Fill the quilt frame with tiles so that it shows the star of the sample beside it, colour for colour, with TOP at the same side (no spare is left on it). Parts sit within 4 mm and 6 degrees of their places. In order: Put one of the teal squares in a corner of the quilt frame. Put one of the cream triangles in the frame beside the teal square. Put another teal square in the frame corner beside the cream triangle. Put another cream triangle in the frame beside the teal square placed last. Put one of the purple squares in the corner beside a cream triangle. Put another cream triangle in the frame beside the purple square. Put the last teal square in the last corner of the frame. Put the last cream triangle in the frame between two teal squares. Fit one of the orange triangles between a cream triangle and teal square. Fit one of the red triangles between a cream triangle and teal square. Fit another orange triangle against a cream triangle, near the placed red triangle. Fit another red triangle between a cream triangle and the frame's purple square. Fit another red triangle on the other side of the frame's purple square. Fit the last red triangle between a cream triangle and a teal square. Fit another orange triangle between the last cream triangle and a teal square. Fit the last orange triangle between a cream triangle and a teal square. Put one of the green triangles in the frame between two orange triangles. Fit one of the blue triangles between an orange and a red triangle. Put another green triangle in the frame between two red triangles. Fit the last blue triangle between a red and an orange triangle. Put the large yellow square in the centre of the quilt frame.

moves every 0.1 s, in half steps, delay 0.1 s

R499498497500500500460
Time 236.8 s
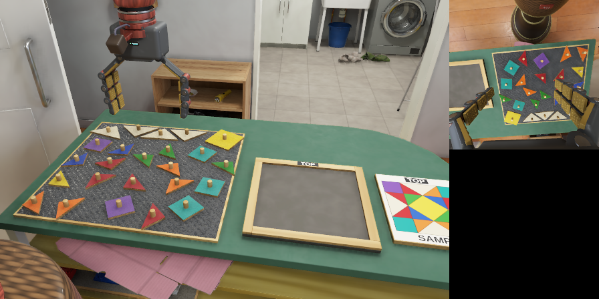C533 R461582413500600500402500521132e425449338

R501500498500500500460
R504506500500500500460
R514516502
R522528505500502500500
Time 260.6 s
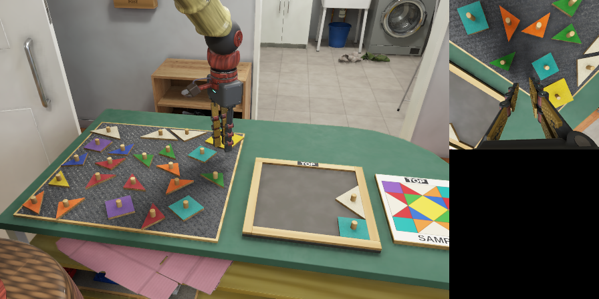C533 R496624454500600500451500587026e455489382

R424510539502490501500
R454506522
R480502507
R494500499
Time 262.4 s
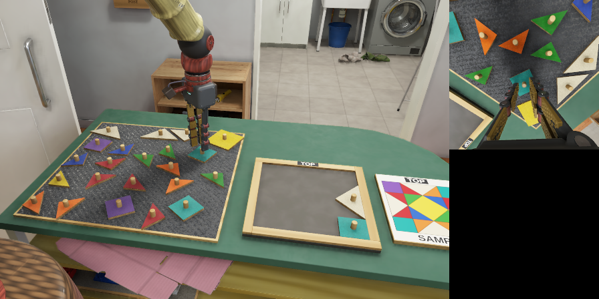C533 R482629462500600500446500584026e448492389

R499508497
hold
hold
R499496497500500500483
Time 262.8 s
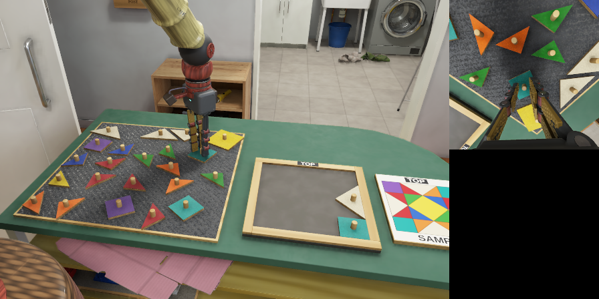C533 R482633462500600500446500584026e449494390

hold
hold
hold
hold
hold
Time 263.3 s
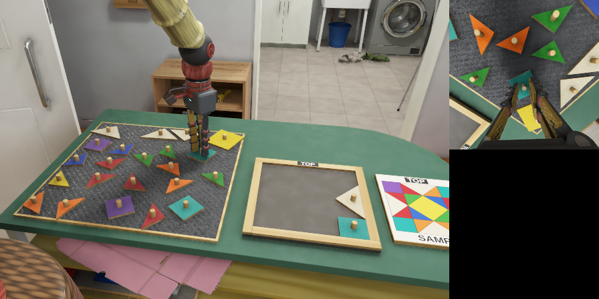C533 R482633462500600500446500584022e449494390

hold
hold
R498494499
R498480499500500500497
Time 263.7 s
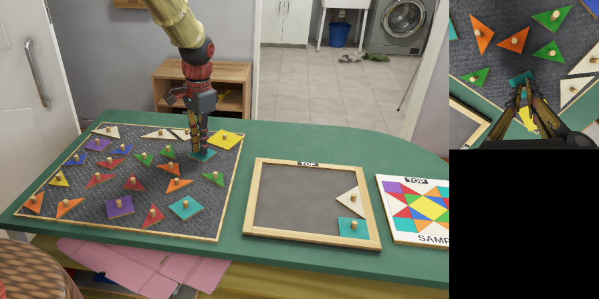C533 R482633462500600500446500584011e449494390

R501464498
R511450494500498500500
R527446488500496500500
R556456481500492500500
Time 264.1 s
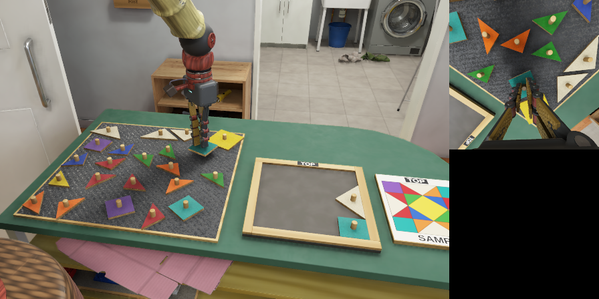C533 R484625461500600500445500584011e448491388

R586470472500488500500
R608486466500486500500
R619494462500484500500
R622498459500484500500
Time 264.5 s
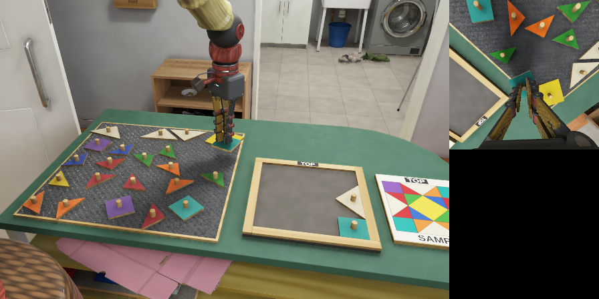C533 R502620456500600500438500579011e456489383

R621498456498484499500
R622496459499484497500
R619496460501484498500
R619498460501484498500
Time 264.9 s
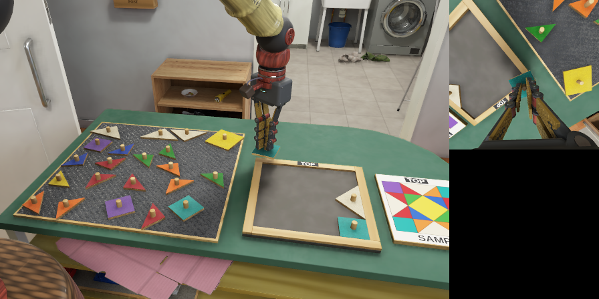C533 R529621447499600500429500571011e469495379

R621498461501484498500
R619504460499484497500
R619510460499484497500
R610512462501486498500
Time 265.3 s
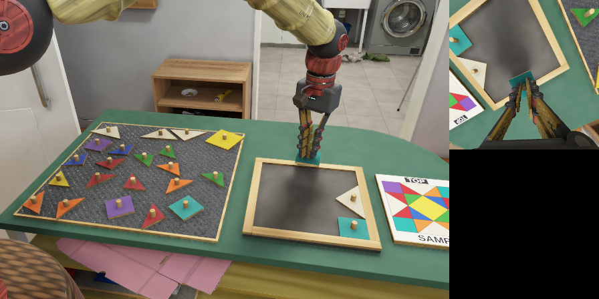C533 R555622439499600500421499562011e483506375

R595510467501488498500
R562506477501492498500
R532502487501496498500
R508498497
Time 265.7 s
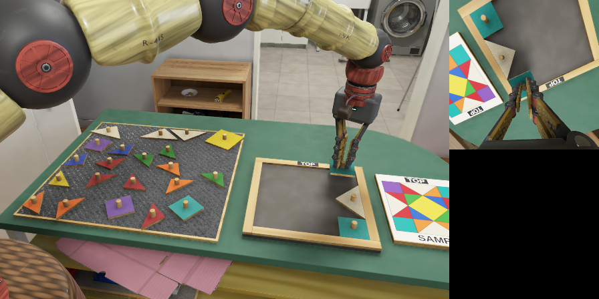C533 R573625433499600500417499556011e494520372

hold
R496496498499500497500
hold
hold
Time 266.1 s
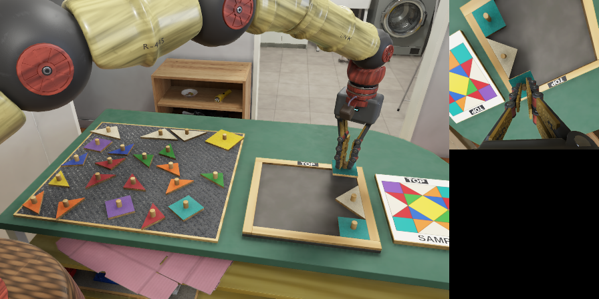C533 R574625433500600500417500555011e495521372

hold
hold
R494494498
hold
hold
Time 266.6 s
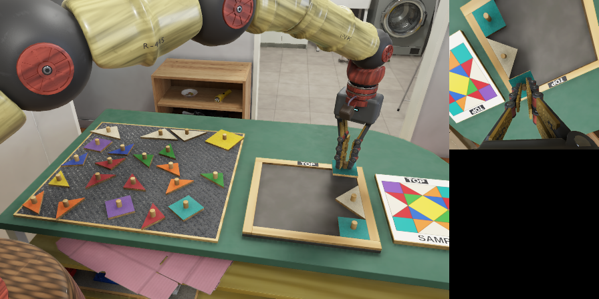C533 R574625433500600500417500555011e495521372

R494496498
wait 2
R497510497500496500500
R498522495500494500500
R498528495
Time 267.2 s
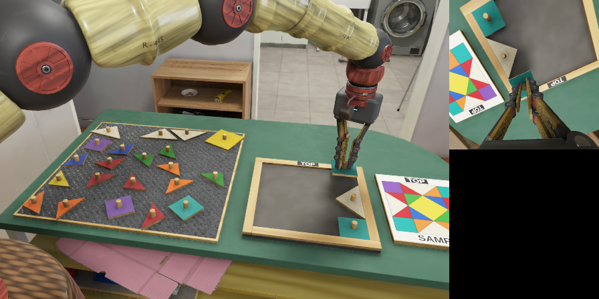C533 R574625433500600500416500554011e495521372

R499520497
R498514499
R498508499
R503502499
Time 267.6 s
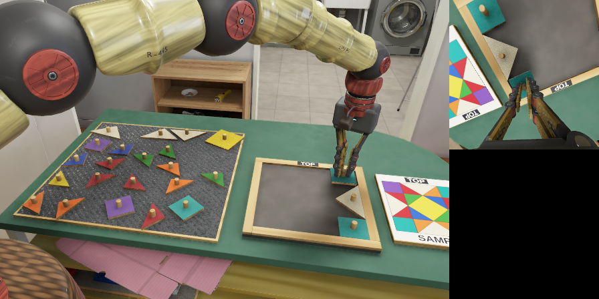C533 R574631433500600499415500553011e495525373

R504498500
R503498499
hold
hold
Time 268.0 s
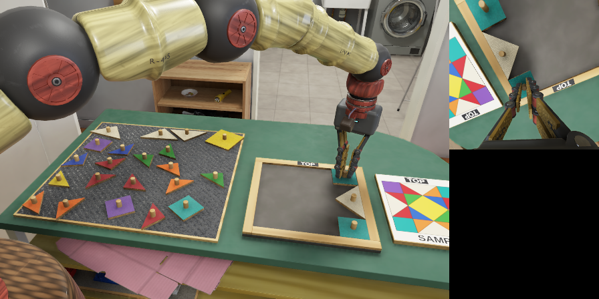C533 R575632433500600500415500553011e496527373

R497498497501500498516
hold
hold
hold
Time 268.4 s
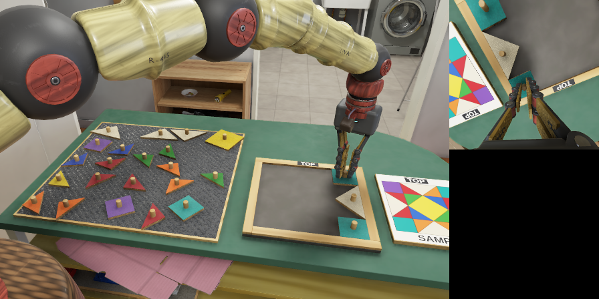C533 R575632433500600500415500553011e496527373

hold
hold
R496494498
hold
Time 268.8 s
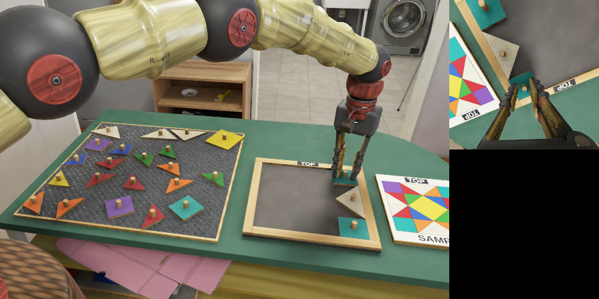C533 R575632433500600500415500553027e496527373

R496494498
R496482498
R494468499
R486456503
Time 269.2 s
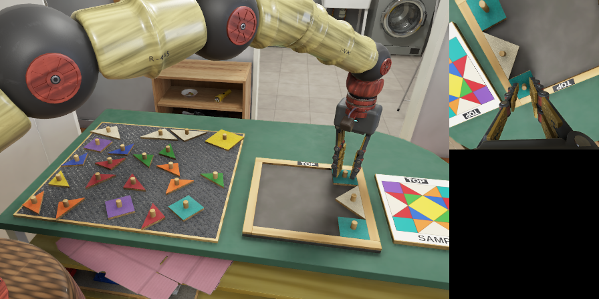C533 R575631433500600500415500553027e496526373

R472454510
R446462525500498500500
R420474540
R398486550499498502500
